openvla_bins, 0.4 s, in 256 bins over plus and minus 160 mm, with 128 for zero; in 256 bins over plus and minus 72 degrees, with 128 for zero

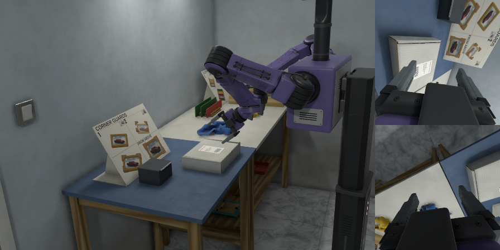R 362 -53 1976, -8 91 41, -66 26 -70, 94. L 138 32 1701, -65 54 53, -62 -79 4, 94. Base. Camera 757, -5 -95 -31

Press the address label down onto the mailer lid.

done
